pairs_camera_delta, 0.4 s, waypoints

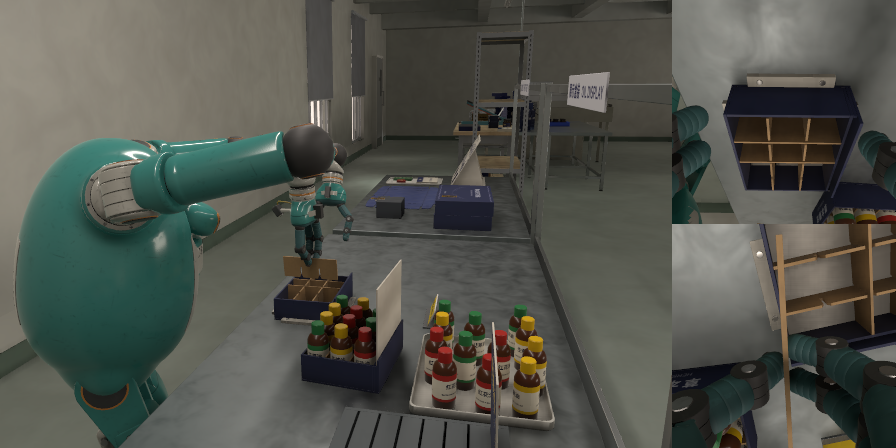R -63 82 1309, 9 96 28, 38 -29 88, 0, tips 0 -6 145, 12 8 146, -12 8 146. L -24 31 1573, -9 98 -16, 96 4 -28, 90, tips 0 54 146, 12 -53 147, -12 -53 147. Base. Camera 558, -2 -97 -24

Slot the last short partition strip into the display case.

R: position x=-8 y=+26 z=+62 rotation rx=+0.0 ry=-8.4 rz=-2.6 thumb thumb_x=+0 thumb_y=+19 thumb_z=-11 index index_x=+0 index_y=-16 index_z=-7 middle middle_x=+0 middle_y=-16 middle_z=-7 | L: position x=+0 y=+0 z=+0
